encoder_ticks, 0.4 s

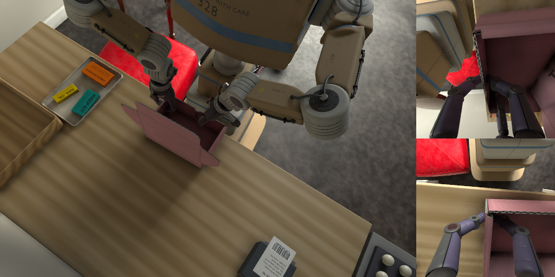R joints 89 8 -111 107 -70 -8 100, 303 -109 30, 0 -1 -100, 4 100 -1, 3, tips 0 -7 144, 0 13 143. L joints 94 14 -119 118 -41 -13 1, 278 36 54, -1 -38 -93, 100 -8 3, 0, tips 0 5 145, 0 -7 145. Torso joints 513. Base. Camera 698 216 945, -37 -13 -92, -48 88 6
3064,2134,785,3261,1246,1959,3190,3,0,-7,144,0,13,143,3118,2206,699,3390,1578,1898,2065,0,0,5,145,0,-7,145,513,0,0,2048

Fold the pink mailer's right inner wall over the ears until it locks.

3060,2132,784,3256,1251,1956,3186,0,0,17,130,0,-15,128,3114,2204,697,3383,1579,1900,2062,0,0,-19,128,0,30,119,513,0,0,2048
